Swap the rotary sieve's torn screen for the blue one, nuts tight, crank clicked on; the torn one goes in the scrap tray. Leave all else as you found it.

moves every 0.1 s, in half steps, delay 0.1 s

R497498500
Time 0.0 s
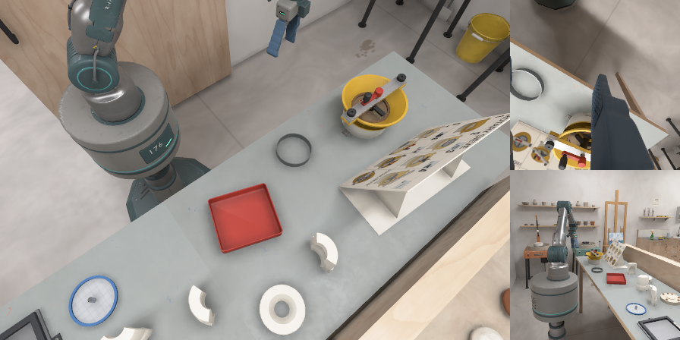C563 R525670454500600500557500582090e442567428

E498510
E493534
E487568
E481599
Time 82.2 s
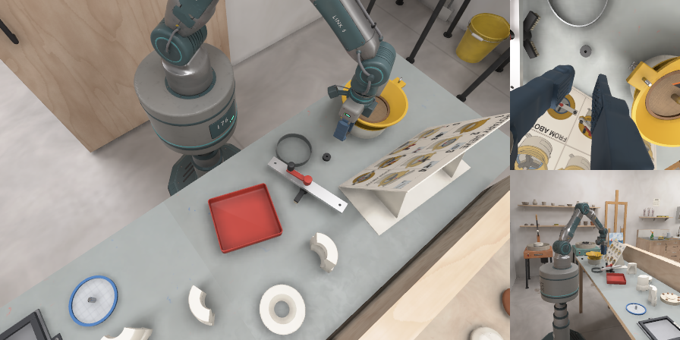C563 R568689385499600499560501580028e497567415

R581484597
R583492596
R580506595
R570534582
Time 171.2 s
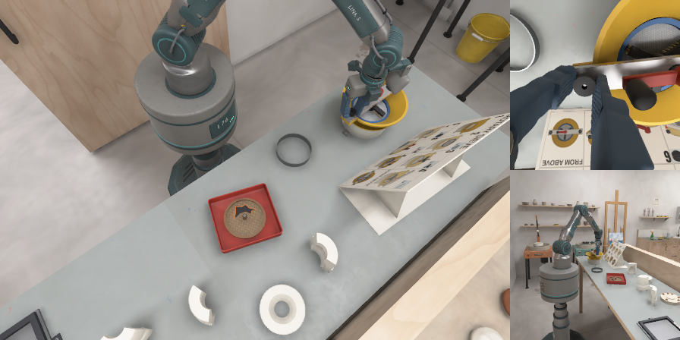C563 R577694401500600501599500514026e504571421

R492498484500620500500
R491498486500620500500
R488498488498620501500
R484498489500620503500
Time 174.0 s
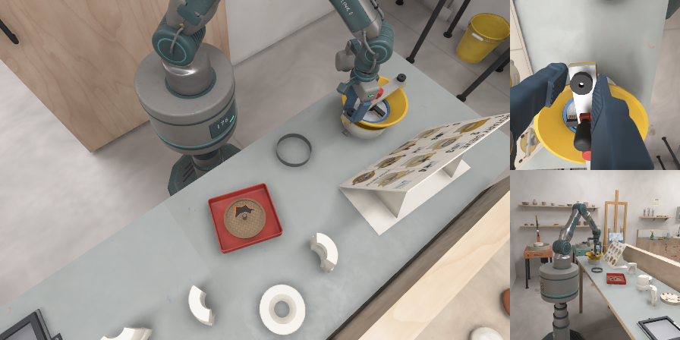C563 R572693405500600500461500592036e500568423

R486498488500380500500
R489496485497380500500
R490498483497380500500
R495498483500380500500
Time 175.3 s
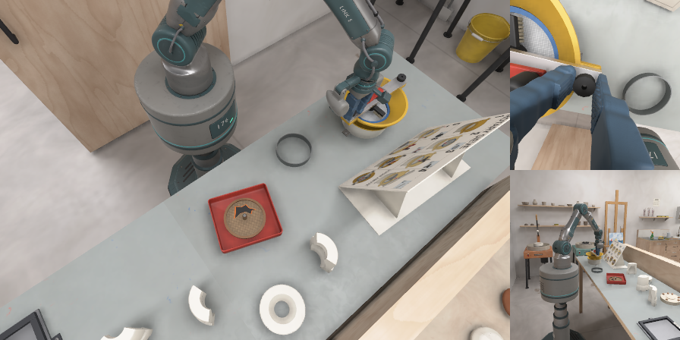C563 R571694399500600499418500443026e500568420

R493496514503620499500
R497496514502620499500
R500496514502620500500
R503496514502620500500
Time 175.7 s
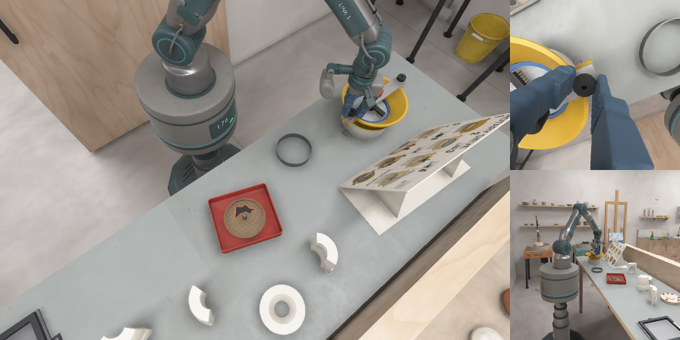C563 R570694401500600499402500520026e500568422

R505496511502620499500
R507496509502620499500
R511496506501620498500
R512496504501620498500
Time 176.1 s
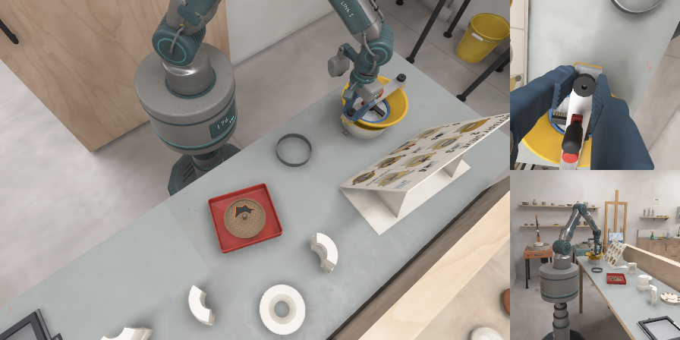C563 R572694404499600499454500589026e501568423

R511496498500620498500
R510496496500620498500
R510496492500620498500
R508496490499620498500
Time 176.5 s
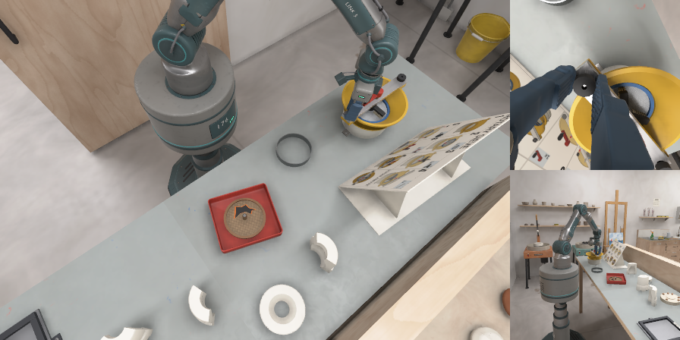C563 R575694404499600500541501591026e503570422

R506496488500620497500
R503496487500620497500
R499496484500620500500
R496496484500620500500
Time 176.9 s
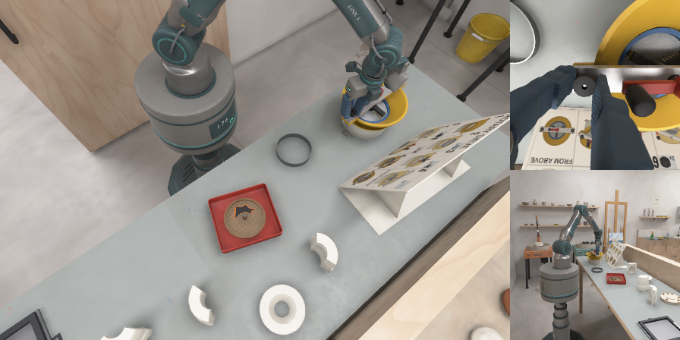C563 R577694402500600501597500525026e504571421

R492496484498620500500
R491496486498620500500
R488496488498620501500
R484496489498620501500
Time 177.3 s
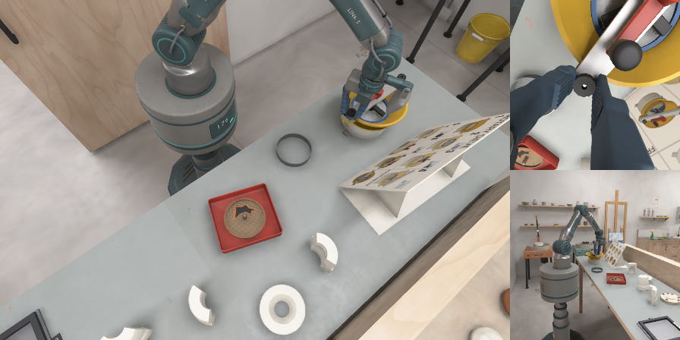C563 R576694399500600501580500440026e503571420

R482496493499620502500
R482496496502612501510
R486496497502570500500
R492496500500524502500
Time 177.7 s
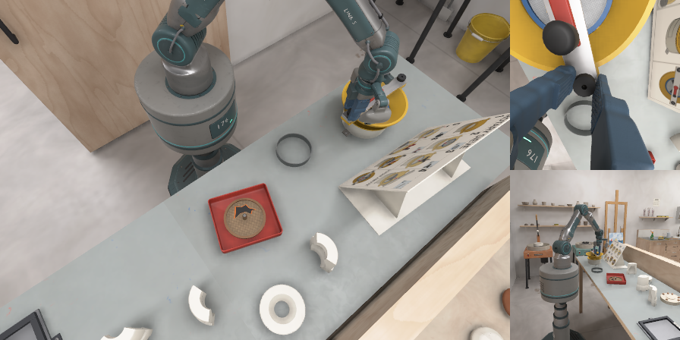C563 R574694398501600500505500400026e502570419

R496498500
R498500502500492502500
R504498498500450500500
R510494497500404500500
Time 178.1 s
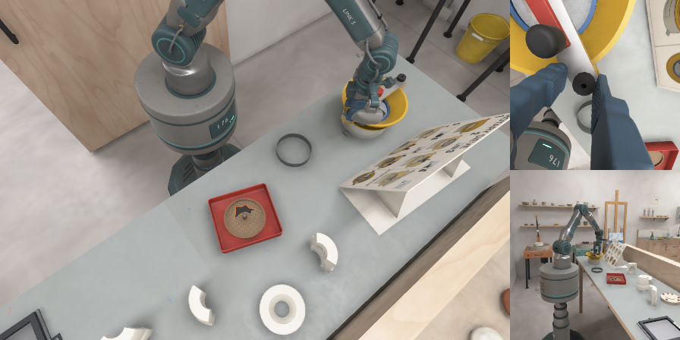C563 R573694397500600500495500400036e502570419

R514494501500384500500
R512496508500380500500
R509498512501380498500
R506498514501380499500
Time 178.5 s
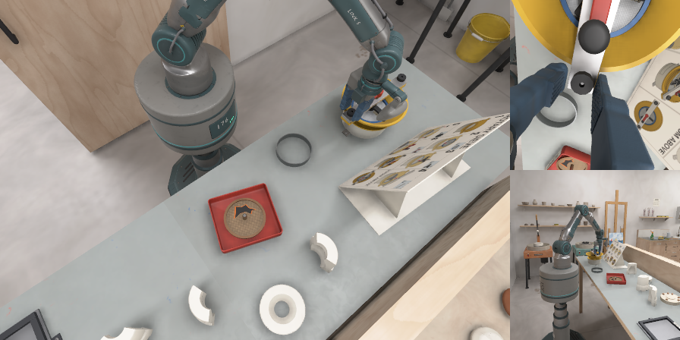C563 R576694398499600500567500426036e504571419

R503498515499380498500
R498498516499380498500
R495496517500380500500
R491496516500380500500
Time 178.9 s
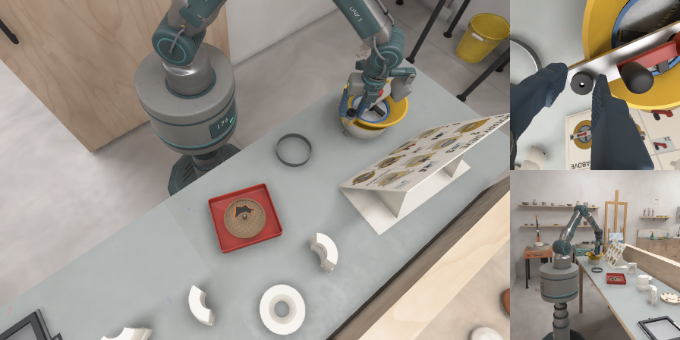C563 R578694401500600500600500506036e504571421

R489498516500380500500
R484498512500380500500
R482496508500380500500
R482496506500380500500
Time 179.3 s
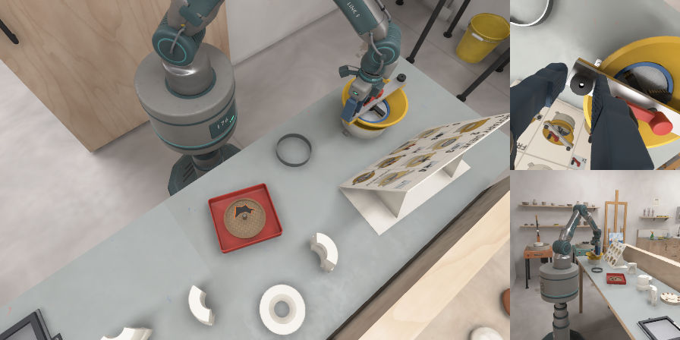C563 R576694404500600500557501582036e503570423

R481498501500380500500
R479498497500378500500
R480496493500380500500
R482496491500380500500
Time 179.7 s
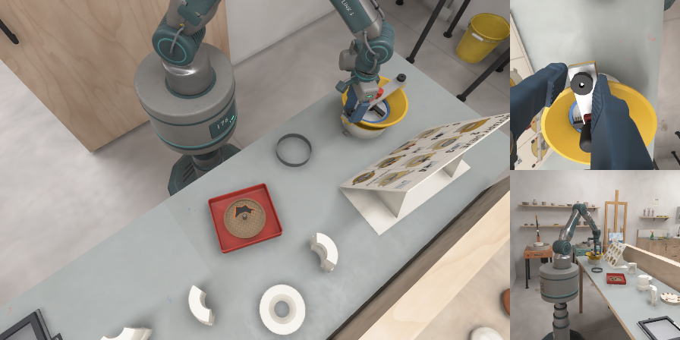C563 R572694405500600500471500596036e501568423

R486498488499380502500
R489498485499380501500
R491498484500380500500
R493498483500380500500
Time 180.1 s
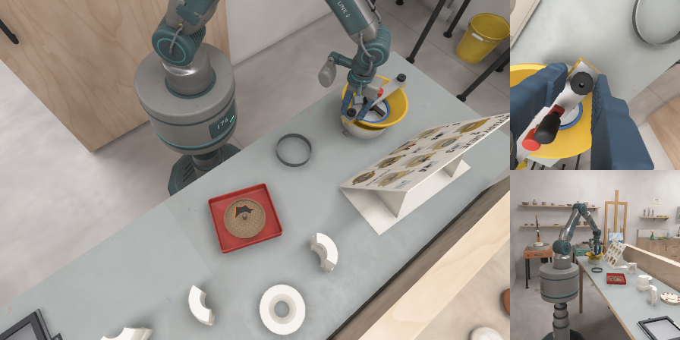C563 R570694402500600500407500537036e499567422

R499498482500380500500
R503498482498380500500
R508498488498380499500
R510498494498388499464
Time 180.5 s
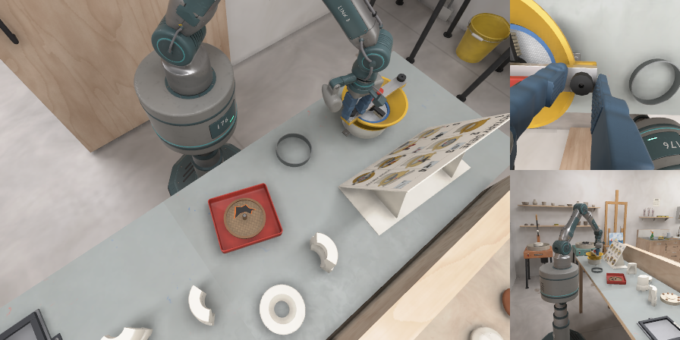C563 R570694399500600500413500451036e500568420

R507498498500430500500
R502498499502474499500
hold
hold
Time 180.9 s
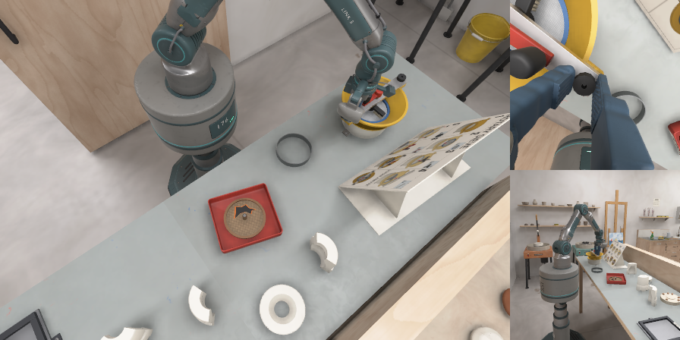C563 R572694398500600500451500413027e501569420

hold
hold
hold
R492498502500550500500
R488498507500600500500
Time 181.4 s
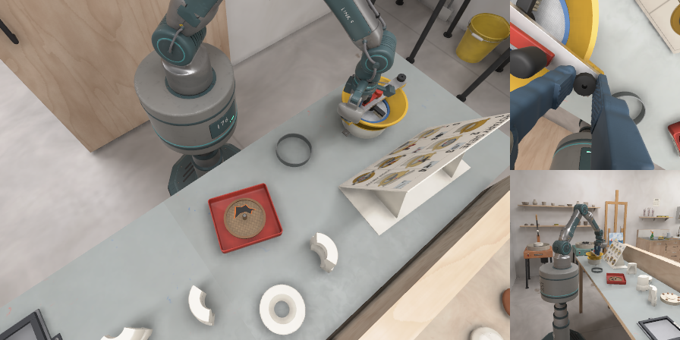C563 R572694398500600500448500415026e501569420

R489498511500620500500
R491498511500620500500
R494498513502620501500
R497498512502622500500
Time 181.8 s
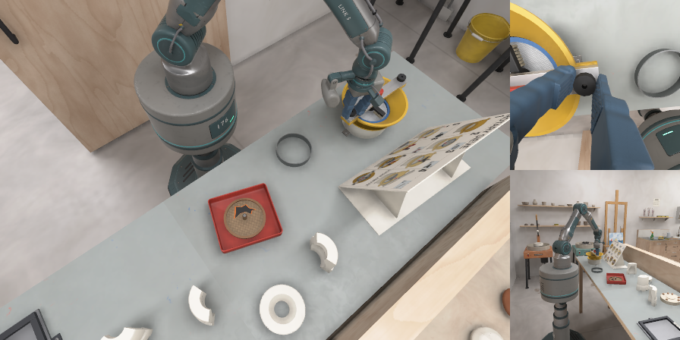C563 R570694400500600499401500486026e500568421

R500498512502622500500
R503498512502620500500
R504498509502620499500
R506498508502620499500
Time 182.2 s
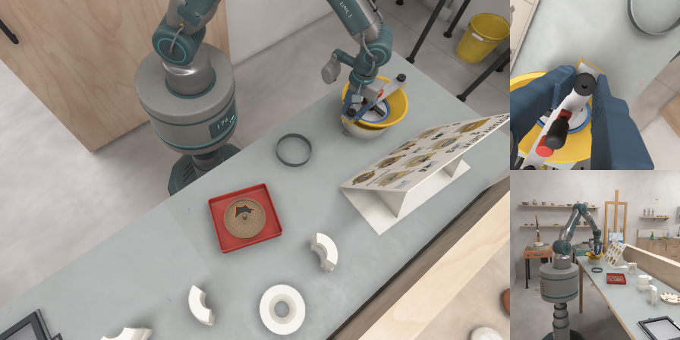C563 R571694403499600499428500569026e500568422

R509498505501620498500
R510498503501620498500
R509498498500622498500
R510496496500622498500
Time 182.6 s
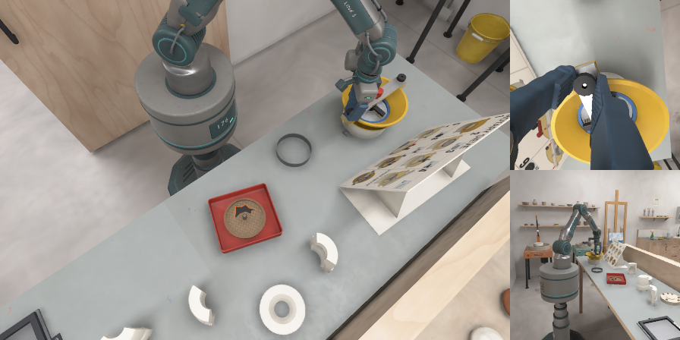C563 R574694404499600500508500600026e502569422

R509496492500620498500
R507496490499620498500
R504496489500620500500
R503496487500622500500
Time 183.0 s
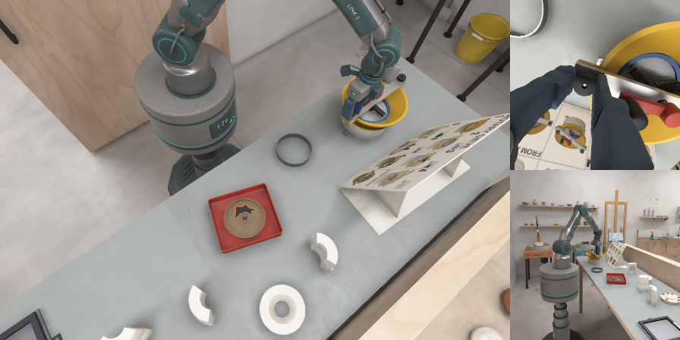C563 R576694403499600500583500556026e503570422

R498496486498622499500
R496496484498622500500
R492498486500622500500
R489498488500624502500
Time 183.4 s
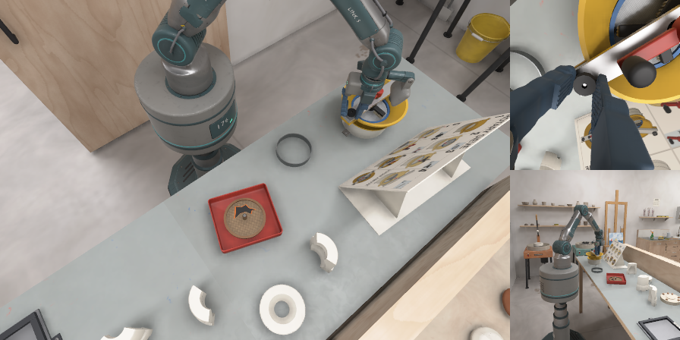C563 R577694400500600500596500471027e504571420

R487498490501624502500
R487498492500614500500
R488498495500576500500
hold
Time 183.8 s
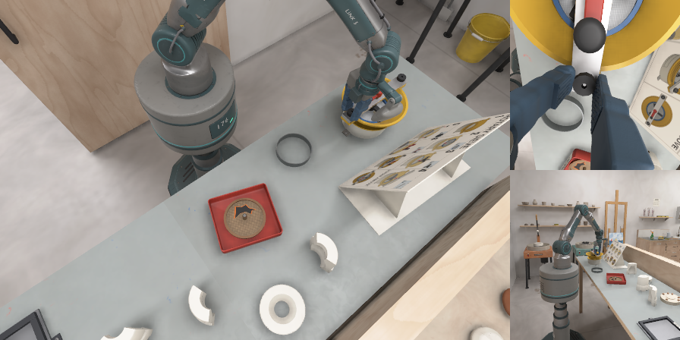C563 R575694398501600500542500409026e503570419

hold
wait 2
R498496499502502501512
hold
hold
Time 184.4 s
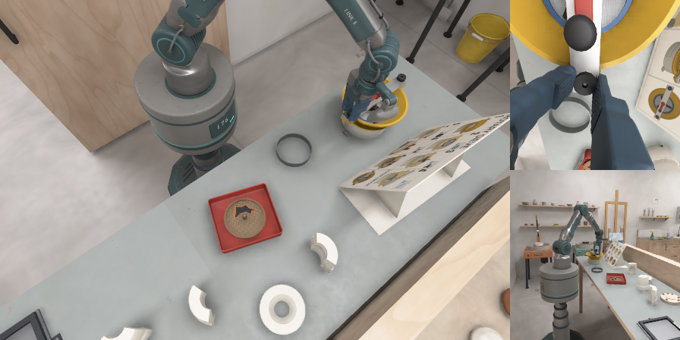C563 R575694398501600500538500407026e502570419

hold
hold
R497498501
hold
hold
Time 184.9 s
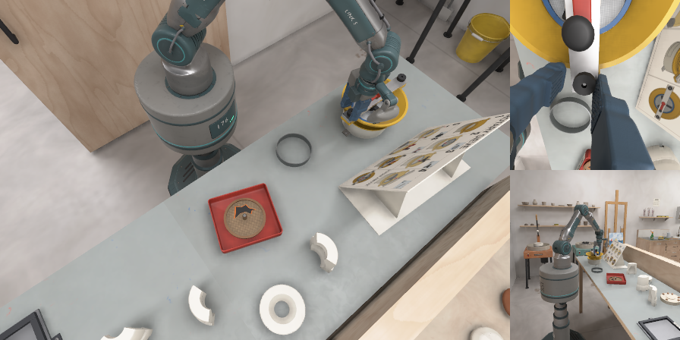C563 R575694398500600500537500407038e503570419

R497470497
R498440495500500500532
R497412497
R496406499
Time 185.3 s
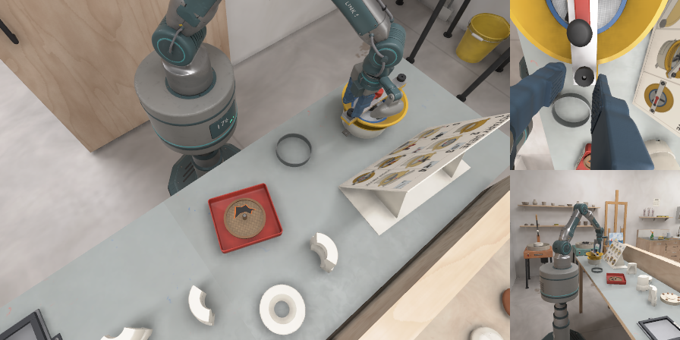C563 R575686397500600500537500407038e500568420

R498420499
R498446499
R498470499
R497484501
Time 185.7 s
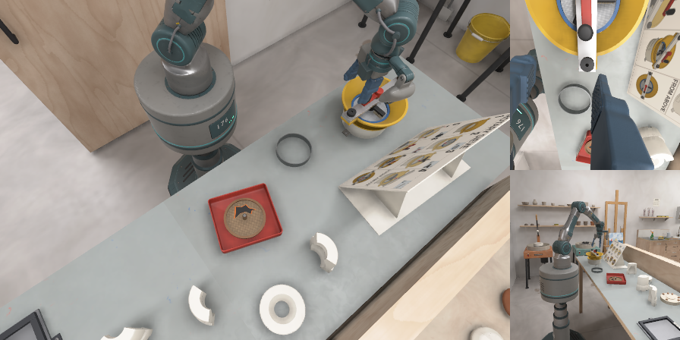C563 R575672397500600500537500407070e494564422

R497492501
hold
hold
hold
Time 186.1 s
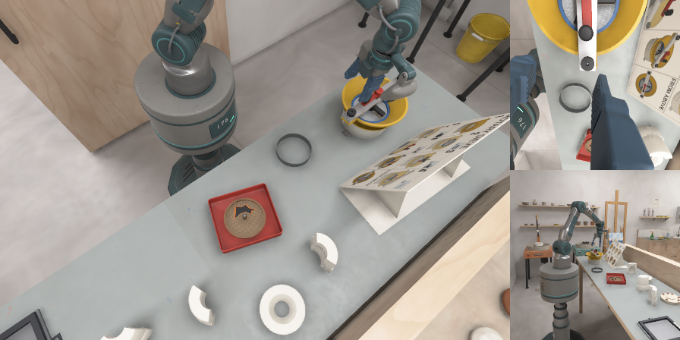C563 R575670397500600500537500407070e493563422

hold
hold
hold
hold
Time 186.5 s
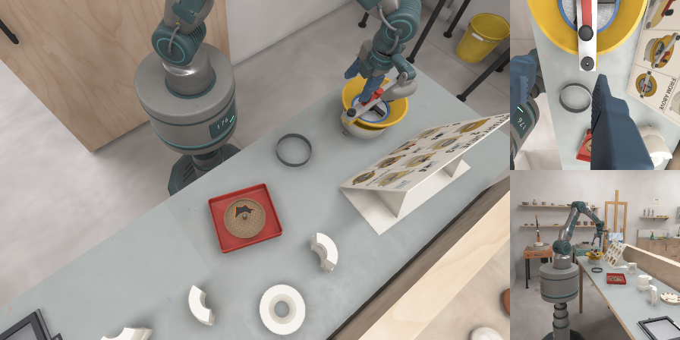C563 R575670397500600500537500407070e493563422

hold
hold
hold
hold
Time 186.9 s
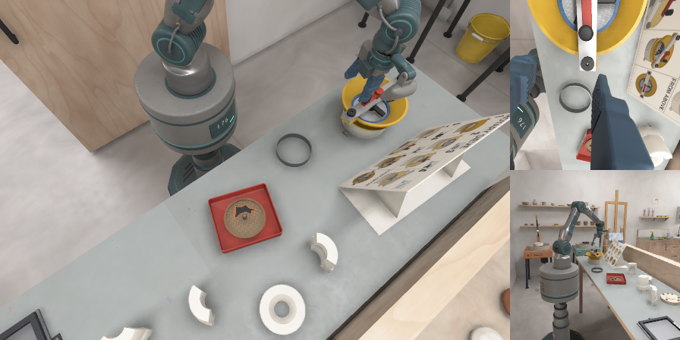C563 R575670397500600500537500407070e493563422

done
